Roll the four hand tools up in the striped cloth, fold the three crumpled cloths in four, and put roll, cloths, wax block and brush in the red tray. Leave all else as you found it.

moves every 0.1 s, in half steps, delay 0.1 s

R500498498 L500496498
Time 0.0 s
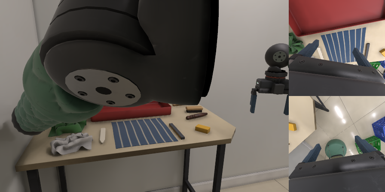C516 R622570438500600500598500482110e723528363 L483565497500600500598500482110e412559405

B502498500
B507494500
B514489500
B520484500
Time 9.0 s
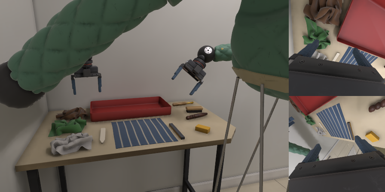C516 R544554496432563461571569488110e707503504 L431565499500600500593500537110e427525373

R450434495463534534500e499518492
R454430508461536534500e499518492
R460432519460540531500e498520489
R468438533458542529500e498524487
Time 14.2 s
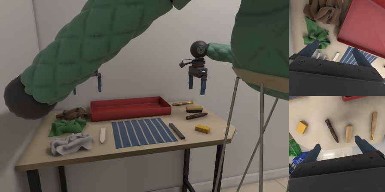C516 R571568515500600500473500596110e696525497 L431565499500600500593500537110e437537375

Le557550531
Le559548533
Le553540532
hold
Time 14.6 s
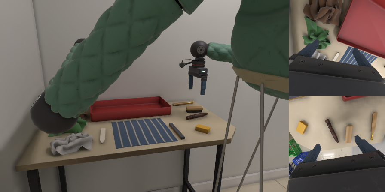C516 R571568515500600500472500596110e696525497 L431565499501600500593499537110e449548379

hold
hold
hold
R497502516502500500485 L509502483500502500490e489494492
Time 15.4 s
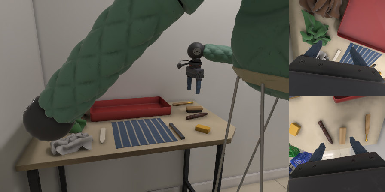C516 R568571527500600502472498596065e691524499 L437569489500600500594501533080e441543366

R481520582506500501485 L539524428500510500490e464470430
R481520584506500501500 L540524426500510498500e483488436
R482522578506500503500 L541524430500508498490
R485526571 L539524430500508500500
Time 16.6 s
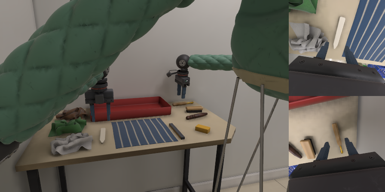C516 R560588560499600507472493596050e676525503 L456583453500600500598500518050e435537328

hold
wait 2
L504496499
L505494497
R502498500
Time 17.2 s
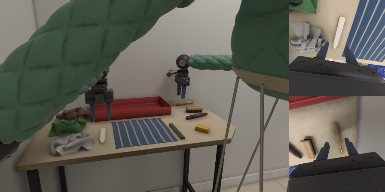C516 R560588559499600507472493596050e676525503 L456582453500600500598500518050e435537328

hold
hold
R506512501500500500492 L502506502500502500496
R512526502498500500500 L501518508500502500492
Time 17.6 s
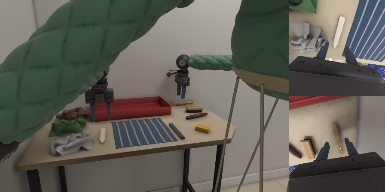C516 R560589560499600507472493596050e676525503 L456583453500600500599500517050e435537329

R514538502e488506498 L500532512
R511540504498500502500 L499542514500502500500
R508536503 L500544510
R504528501500500500500 L499540508
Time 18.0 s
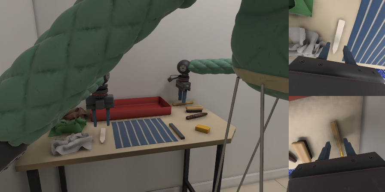C516 R562598561499600505473495596042e675527502 L456592456500600500599500516042e437540331

R502520498 L502540502
R502512498 L502536498
L502528498
L500518500
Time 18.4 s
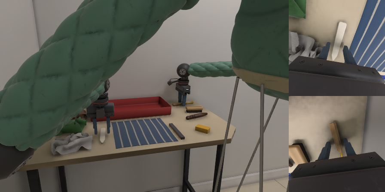C516 R562602561499600505473495596042e674528501 L456601457501600500599500516042e439542331

L502508500
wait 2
R502498498
hold
L502500498
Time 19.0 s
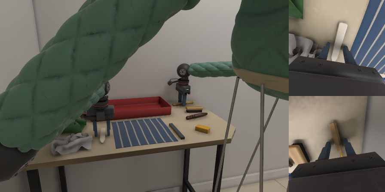C516 R562602561499600505473495596042e674528501 L456602457500600500599500516042e440542331

L502502498
hold
hold
hold
L502500498
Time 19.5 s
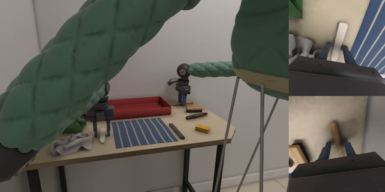C516 R562602561499600505473495596042e674528501 L456603457500600500599500516042e440543331

L502502498
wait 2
L502498498
R502498500500500500460 L502494498500500500460
R502496500500500500460 L502494498500500500460
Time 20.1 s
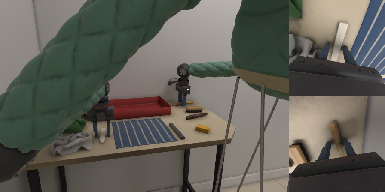C516 R562602561499600505473495596042e674528501 L456603457500600500599500516042e440543331

R502496498500500500460 L502496498500500500460
R502496498500500500461 L502496498500500500465
R502498498
R502498498
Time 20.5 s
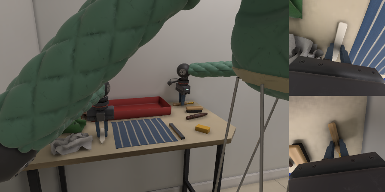C516 R562602561499600505473495596018e674528501 L456603457500600500599500516021e440543331

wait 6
R502492498 L502492498
R503486496 L504484499
R503474494 L508472501
R503464492 L510464502
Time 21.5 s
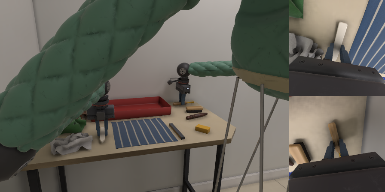C516 R562599560499600505473495596018e675528501 L456600457500600500599500516021e439542331

R505456493 L514460501500504500500
R504450489 L518462501500510500500
R502454486 L522472502500516500500
R501460482 L526482503500524500500
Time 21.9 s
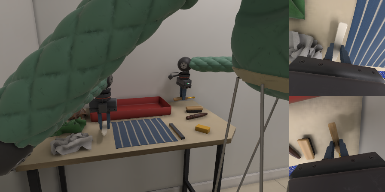C516 R562591559499600505472495596018e677526502 L459593457500600500599500511021e438541332

R501470474 L532490504500530500500
R500480465 L536496504500534500500
R499488459498502500500 L536498504500536500500
R498492455 L535496506500536500500
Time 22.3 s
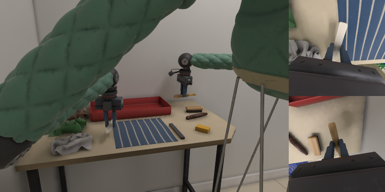C516 R562585551499600505473495596018e680525502 L467592459500600500599500483021e436539336

R496496453498502500500 L536498504500534500500
R496496453 L536498504500534500500
R496496453498502502500 L536498504502536500500
R498496453 L536498504500536500500
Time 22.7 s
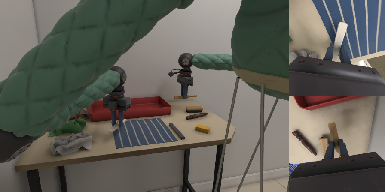C516 R561585541499600503475496597018e682527500 L474592460500600500590500457021e435539340

R498494453498502500500 L536498504500536500500
R498494453 L535496506500536500500
R496496453498502500500 L535498506500536500500
R496496453 L536498504500534500500
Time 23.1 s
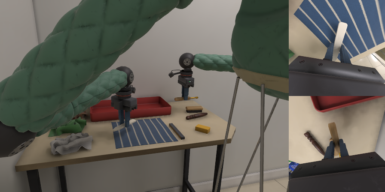C516 R560584531500600502476498597018e683530498 L482592462500600500575500434021e435538344

R496496453498502500500e494506497 L536498502500534500500
R497494451498502500500 L534496504500536500500
R498494453498502500500 L533498506500536500500
R496496453 L536498504500536498500
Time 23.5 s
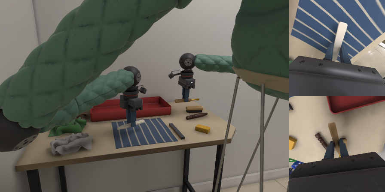C516 R559584522500600502477498597018e683531497 L488593462500600500557500418021e434538348

R496496453498502500500 L536498504500536498500
R498496453 L536500504500534500500
R499496459498502500500 L531500506502532500500
R498494465 L528504505500526500500
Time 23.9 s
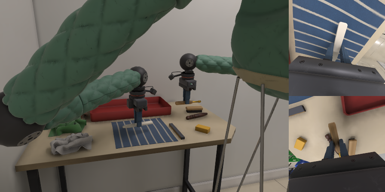C516 R558583511500600500479500598018e683534494 L496593464500600500530500405021e435538354

R499496473 L520510502500518500500
R499498484 L512516500500512500500
R501498492 L506520499
L504522499
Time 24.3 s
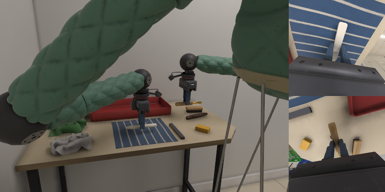C516 R557583507500600500479500598018e682535494 L499597464501600500521500402021e436539355

L502520498
L502518498
L502512498
L502506498
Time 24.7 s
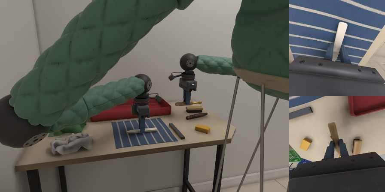C516 R557583507500600500479500598018e682535494 L499602464501600500521500402021e437540355

hold
hold
hold
L502496500500500502511
hold
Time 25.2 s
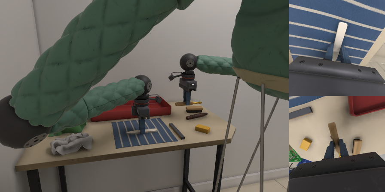C516 R557583507500600500479500598018e682535494 L499602464501600500521500402021e437541355

hold
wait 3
L502498498
hold
L502492498
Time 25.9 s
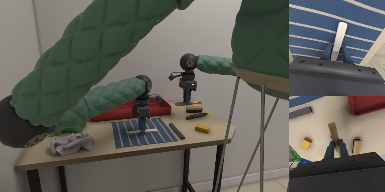C516 R557583507500600500479500598018e682535494 L499602465500600500521500402032e437541355

L500482498
L498470498
L496458497
L487456496
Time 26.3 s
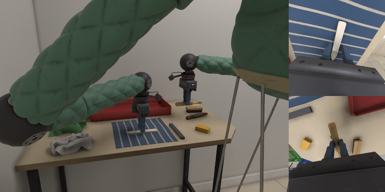C516 R557583507500600500479500598018e682535494 L498597464500600500521500402032e435539355

L474462489e486484489
R499496496 L457474480500500500503
R493498493 L442484473
R480500486 L433490468500500500505
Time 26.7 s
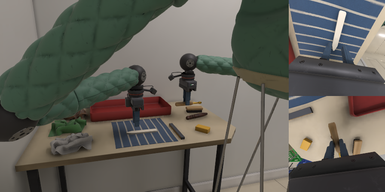C516 R556583506500600500479500598018e681535494 L489591461500600500521500402035e430532349

R467502478 L431492467
R455502469 L428490469
R448504464 L428490469
R508496501 L502496500500500500503
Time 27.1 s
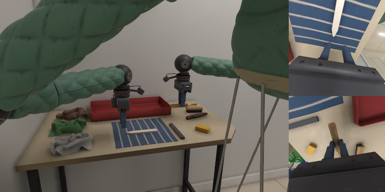C516 R547584500501600500479500598018e672539493 L479590456500600500521500402037e425525342

hold
hold
R498498498 L502500502
hold
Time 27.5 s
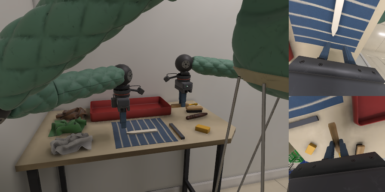C516 R550584502500600500479500598018e676537493 L479590455500600500521500402040e425525342

L500500502
L499500504
R504498499 L502498502500502500500 B500498502
R507498497500502500500 L504496503 B501496505
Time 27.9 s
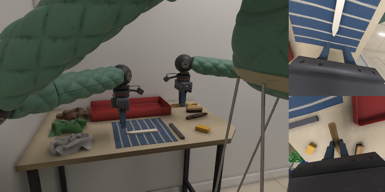C516 R550584502501600500479500598018e676537494 L478590456501600500521500402040e425526342

R509496497500504500500 L505496505500502500500 B501494507
R513496498500504500500 L506496509500504500500 B501493509
R514496499500504500500 L506496509500506500500 B502492511
R513498496500506500500 L506496509500506502500 B502490513
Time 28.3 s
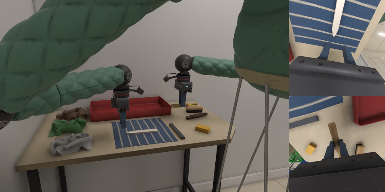C516 R551584502501600500479500598018e676537497 L479590456501600500520500402040e428526341

R513498496500506500500 L504498511500506502500 B502489515
R515498497500506500500 L504498511500506500500 B503488516
R515496497500508500500 L504498513500506500500 B503487517
R517498497500508502500 L505498517500506500500 B503486519
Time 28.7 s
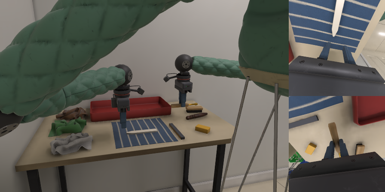C516 R551584502501600500479500598018e676538501 L479590456500600500520500402040e433527339

R517498495500508502500 L505496517502508500500 B503485520
R517496495500508500500 L505496515502508500500 B503485520
R519496495500508500500 L505496515500508500500 B503485520
R519498495500508500500 L505496517500508500500 B503484521
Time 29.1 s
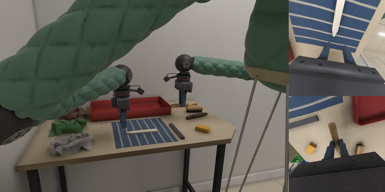C516 R551584502500600500479500598018e676538510 L479590456501600500521500402040e441528336

R519498497500508500500 L505498519500510500500 B504484522
R519498497500508500500 L505498517500510500500 B504485521
R517498495500508500500 L505498517500508500500 B503484521
R517498495500508500500 L505496517500506500500 B503485520
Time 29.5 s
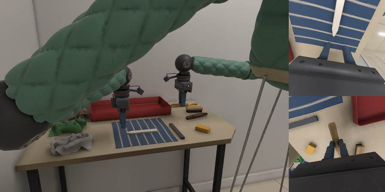C516 R550584503500600500479500598018e675539517 L479590456501600500520500402040e449529334

R519496495500508500500 L505494515500508502500 B503486519
R517496497500508500500 L504496513500508502500 B503487517
R515496497500506500500 L504498513500506500500 B503487517
R513498496500506500500 L506498513500506500500 B502488516
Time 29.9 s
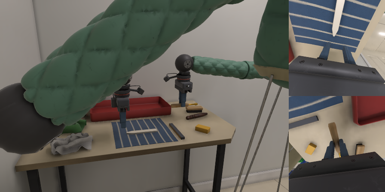C516 R550584503500600500479500598018e674539524 L478590456500600500521500402040e455530332

R513498496500506500500 L506498511500506500500 B502490514
R513498496500504500500 L504496509 B502491512
R509498497500504500500 L503496507502504500500 B501493510
R506498499 L503498505 B501494508
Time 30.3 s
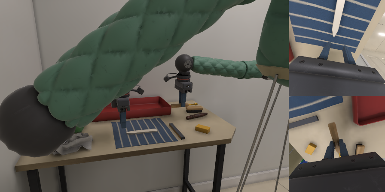C516 R550584502501600499479501598018e673540529 L479590456501600500521500402040e460531331

R507496497500502500500 L502498502500502500500 B501495506
L502496502 B501497504
hold
R502498500
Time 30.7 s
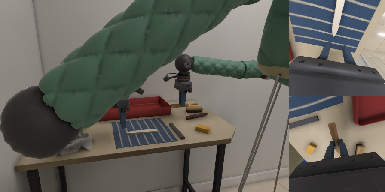C516 R550584502501600499479501598018e673540530 L479590456501600500521500402040e461531331

hold
L502498498
hold
hold
R497498495 L487496492
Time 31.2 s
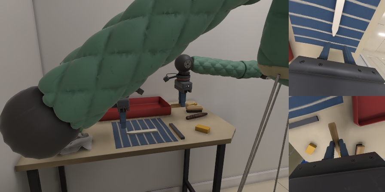C516 R550584502501600499479501598018e673540530 L479590456501600500521500402040e461531331

R488500490 L467494482
R473500483 L446492472
R462502475 L433492466
R451504467 L426492462
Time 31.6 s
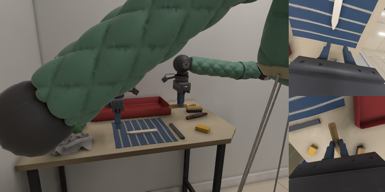C516 R546584500501600499479501598018e666542529 L469589451501600500521500402040e458525324

R446504464 L429490465500500502500
R442504463 L442490471
R446504464 L461492481
R446506464 L481494491
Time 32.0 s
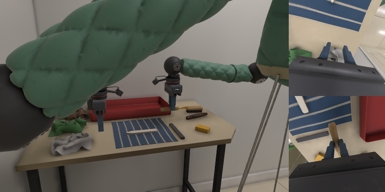C516 R533586492501600499479501598018e652546524 L455588444500600500521500402040e456519319

R444504463 L496496497
R444504463
R444504463502500502500
R444504461
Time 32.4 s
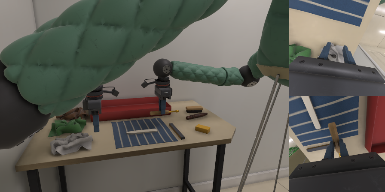C516 R520588484501600500479501598018e638549519 L453588444500600500521500402040e456519318

R442504461
R442504463
R445504466
R447508466
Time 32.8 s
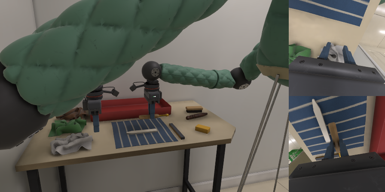C516 R507590475500600500479500598018e624550513 L453588444500600500521500402040e456519318

R452512471
R462518477
R470524484
R481526493
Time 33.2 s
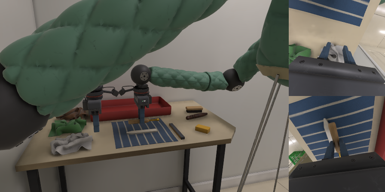C516 R496594470500600500479500598018e616551508 L453588444500600500521500402040e456519318

R492522497
R500520500
R502516500
R502508500 L502496498
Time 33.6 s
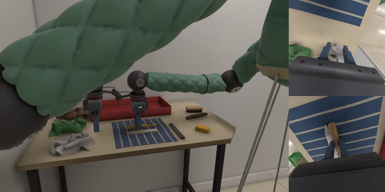C516 R494599469500600500479500598018e615552506 L453588444500600500521500402040e456519318

R502504498
hold
hold
hold
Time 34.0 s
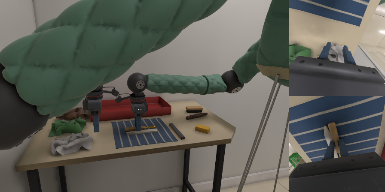C516 R494601469500600500479500598018e615552506 L453588444500600500521500402040e456519318

R504498501500500500511
hold
hold
hold
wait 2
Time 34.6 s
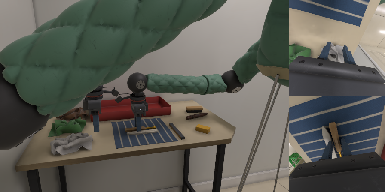C516 R494601469500600500479500598029e615552506 L453588444500600500521500402040e456519318

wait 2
R502494500
R504486501
R504476499
R506464501
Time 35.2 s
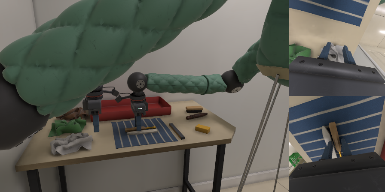C516 R494599469500600500479500598029e615552506 L453588444500600500521500402040e456519318

R510462500500504500500e492490509
R516468499500512500500e499496506
R523480496500520500503
R530490491500528500500
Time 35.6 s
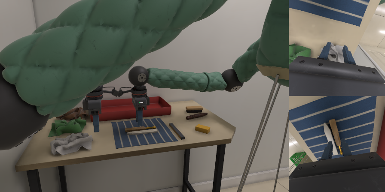C516 R497592469500600500485500599029e617552508 L453588444500600500521500402040e456519318

R534494490500532500500
R535496488500534500500
R534496490500534500500
R536498490500534500500
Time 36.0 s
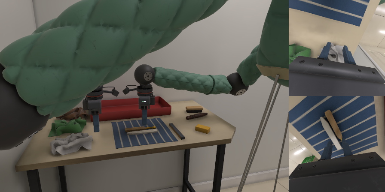C516 R504591467500600500510500600032e624557503 L453588444500600500521500402040e456519318

R534498492500534500500
R534498492500534500503
R534496490500534500500
R534496490500532500500
